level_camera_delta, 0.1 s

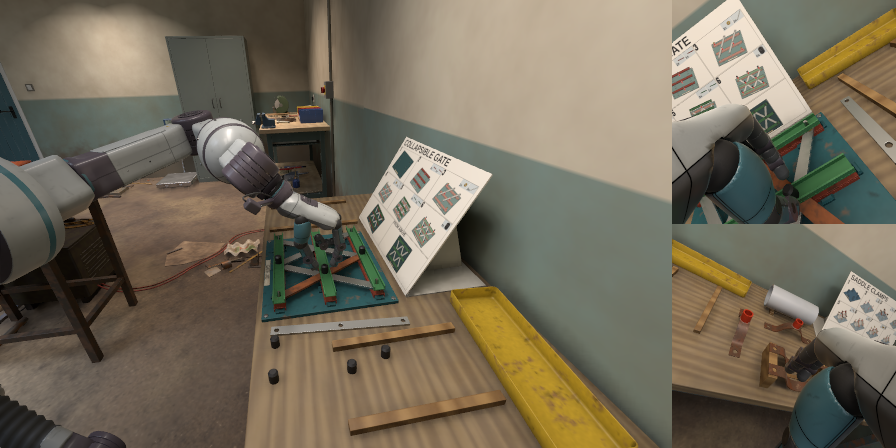R -190 252 57, 0 100 0, 99 0 -17, 119, tips 21 -14 152, 30 130 154, 6 130 155. L -36 369 576, 7 100 1, -98 7 -17, 11, tips 22 -36 153, 23 -80 155, 9 -54 92. Camera 424, -1 43 90, 100 2 0

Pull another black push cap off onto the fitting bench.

R500500500 L500507500500500500494t500496500i500505500m500500500
